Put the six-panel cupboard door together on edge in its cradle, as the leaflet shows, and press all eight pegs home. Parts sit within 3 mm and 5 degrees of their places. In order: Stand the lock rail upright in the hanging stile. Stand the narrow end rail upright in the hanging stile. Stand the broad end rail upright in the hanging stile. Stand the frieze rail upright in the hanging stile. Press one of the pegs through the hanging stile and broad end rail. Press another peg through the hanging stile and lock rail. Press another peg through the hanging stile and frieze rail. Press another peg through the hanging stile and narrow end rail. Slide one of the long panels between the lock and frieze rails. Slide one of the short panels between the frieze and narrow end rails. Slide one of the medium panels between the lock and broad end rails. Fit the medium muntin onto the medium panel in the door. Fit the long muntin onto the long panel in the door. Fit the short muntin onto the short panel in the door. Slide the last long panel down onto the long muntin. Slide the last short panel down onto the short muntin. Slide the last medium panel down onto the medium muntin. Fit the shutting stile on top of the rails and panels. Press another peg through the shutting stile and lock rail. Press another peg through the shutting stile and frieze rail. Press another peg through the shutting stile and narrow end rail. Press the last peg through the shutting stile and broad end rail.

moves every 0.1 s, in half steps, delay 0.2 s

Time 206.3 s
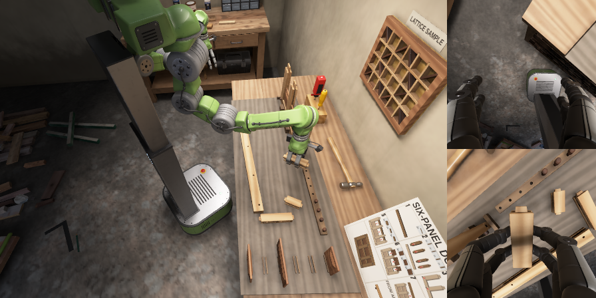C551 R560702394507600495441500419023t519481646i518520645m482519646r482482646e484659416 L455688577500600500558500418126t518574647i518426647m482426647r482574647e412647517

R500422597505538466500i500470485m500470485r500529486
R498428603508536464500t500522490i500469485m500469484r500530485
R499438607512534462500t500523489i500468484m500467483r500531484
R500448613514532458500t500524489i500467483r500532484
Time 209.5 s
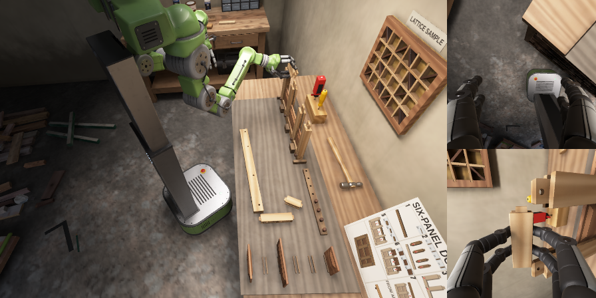C551 R574671513593537502463593502022t519482646i518519645m482519645r482482645e476670450 L455689577500600500558500418126t518574647i518426647m482426647r482574647e411647517

R500526496
R501526497
R498526497
R496524498
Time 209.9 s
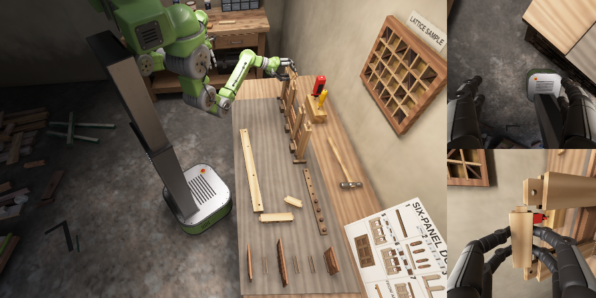C551 R574676513592538501462592499022t519482646i518519645m482519645r482482645e476671449 L455689577500600500558500418126t518574647i518426647m482426647r482574647e411647517

R497518499
R499512498
hold
R501502497
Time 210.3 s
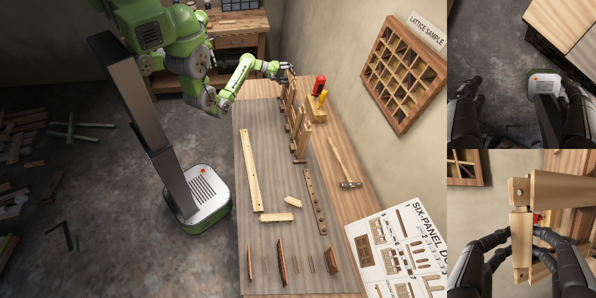C551 R574680513592538501462592499022t519482646i518519645m482519645r482482645e475672448 L455689577500600500558500418126t518574647i518426647m482426647r482574647e411647517

R503502498
R508502497
R507502496500500493500
R503502498500500486500
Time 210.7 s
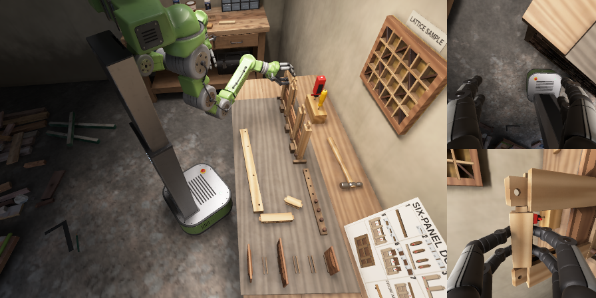C551 R574682513592538501462592499022t519482646i518519645m482519645r482482645e475672448 L455689577500600500558500418126t518574647i518426647m482426647r482574647e411647517

R499506498500500477500
R496508498501500468500
R493510497501500464500
R492512498501500464500
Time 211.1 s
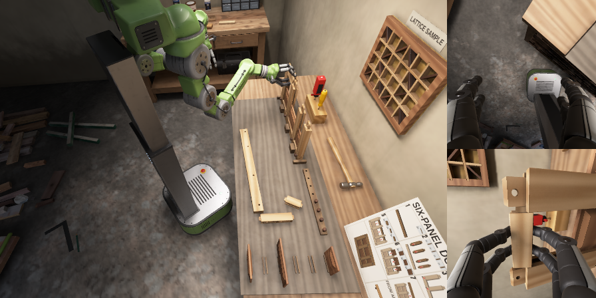C551 R575682513597526501474597499022t519482646i518519645m482519645r482482645e474673447 L455689577500600500558500418126t518574647i518426647m482426647r482574647e411647517

R492514498499500472500
R494514499500500481500
R496510498
hold
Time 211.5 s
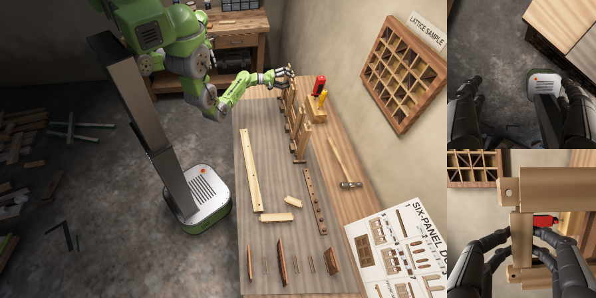C551 R574685513600503501497600499022t519482646i518519645m482519645r482482645e472675446 L455689577500600500558500418126t518574647i518426647m482426647r482574647e411647517

hold
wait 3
R499496498
hold
R498498497
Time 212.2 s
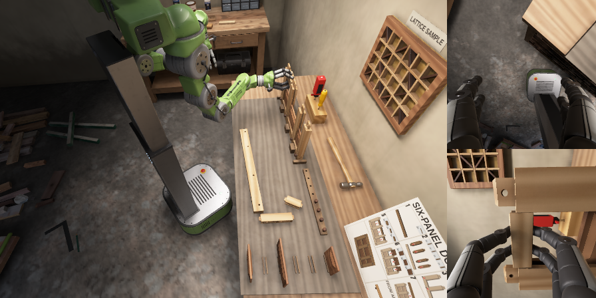C551 R574686513600501501499600499022t519482646i518519645m482519645r482482645e472675446 L455689577500600500558500418126t518574647i518426647m482426647r482574647e411647517

hold
hold
R499518498
R499540498
R499558498
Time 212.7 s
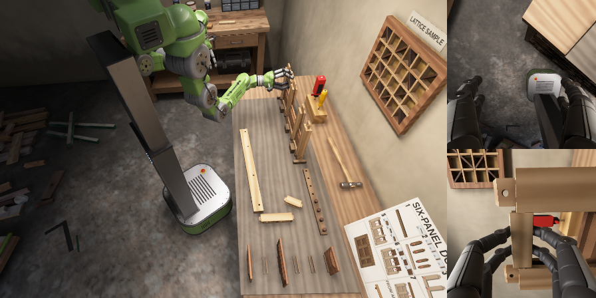C551 R574686513600501501499600499022t519482646i518519645m482519645r482482645e472675446 L455689577500600500558500418126t518574647i518426647m482426647r482574647e411647517

R499562498
R499548498
R499526498t500519492i500472488m500471486r500526489
R498510497t500507498i500490497m500489497r500509497
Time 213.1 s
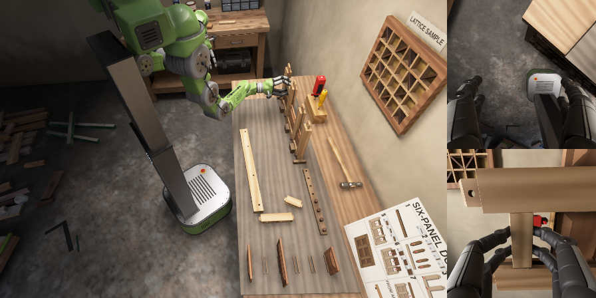C551 R574698513600501501499600499022t519482646i518519645m482519645r482482645e474675448 L455689577500600500558500418126t518574647i518426647m482426647r482574647e411647517

Rt500499500i500501500m500501500r500499500
Rt500499500i500501500m500501500r500499500
Rt500498500i500501500m500502500r500499500
Rt500498500i500501500m500501500r500498500
